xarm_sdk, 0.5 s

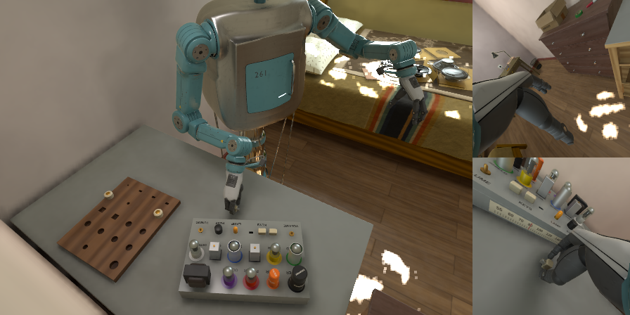R 350 -275 22, 5 3 -100, 63 -77 1, 16, tips 15 25 124, 15 69 125, 6 44 74. L 397 423 206, 0 0 -100, -100 0 0, 96, tips 15 12 123, 21 -106 124, 4 -106 125. Base. Camera 862 -517 816, -64 32 -70, 47 88 -3
right.set_servo_cartesian([349.7, -275.1, 21.8, 179.6, -3.1, 39.4])
right.set_gripper_position(144)
right.move_thumb(15.0, 25.0, 124.1)
right.move_index(15.4, 68.8, 124.8)
right.move_middle(6.4, 43.7, 74.2)
left.set_servo_cartesian([396.7, 422.7, 205.5, 180.0, 0.0, -90.0])
left.set_gripper_position(850)
left.move_thumb(15.1, 11.9, 123.1)
left.move_index(21.2, -105.6, 124.3)
left.move_middle(4.1, -106.2, 125.3)
base.move(0.0, 0.0, 0.0)

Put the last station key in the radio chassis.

right.set_servo_cartesian([346.8, -276.9, 19.6, 179.9, -35.9, 38.9])
right.set_gripper_position(143)
right.move_thumb(15.7, 24.6, 124.1)
right.move_index(15.4, 68.5, 124.7)
right.move_middle(6.4, 43.9, 74.3)
left.set_servo_cartesian([396.5, 423.1, 205.4, 180.0, 0.0, -90.0])
base.move(-0.2, 0.0, 0.0)
